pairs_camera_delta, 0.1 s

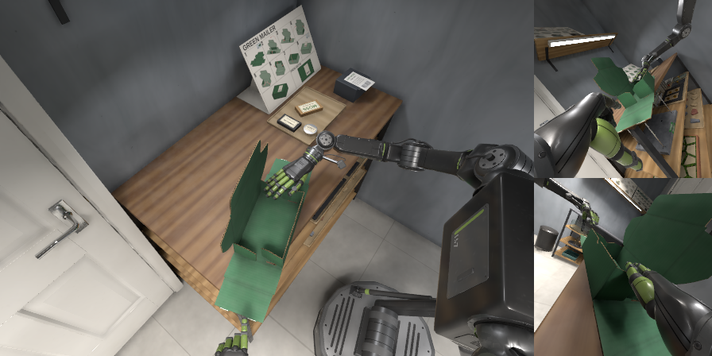R 81 58 1060, -29 80 52, -71 18 -68, 28, tips 49 105 74, 27 143 97, 4 153 102, -18 146 97, -40 122 86. L -61 421 763, 4 -7 100, -5 100 7, 71, tips 15 12 123, 16 -104 124, 6 -44 74, -10 -40 67, -21 -39 59. Base. Camera 1770, 0 -58 -82

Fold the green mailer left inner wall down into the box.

R: position x=+3 y=+12 z=+14 rotation rx=+1.0 ry=+1.7 rz=-2.0 grip=+2 thumb thumb_x=-1 thumb_y=-2 thumb_z=+4 index index_x=+0 index_y=+0 index_z=+0 middle middle_x=+0 middle_y=+0 middle_z=+0 ring ring_x=-2 ring_y=-7 ring_z=+8 little little_x=+2 little_y=+1 little_z=-1 | L: position x=+0 y=+6 z=+11 rotation rx=+1.5 ry=+0.4 rz=-0.3 grip=-17 thumb thumb_x=+0 thumb_y=-16 thumb_z=+1 index index_x=+0 index_y=+12 index_z=+1 middle middle_x=+0 middle_y=+0 middle_z=+0 ring ring_x=+0 ring_y=+0 ring_z=+0 little little_x=+0 little_y=+0 little_z=+0
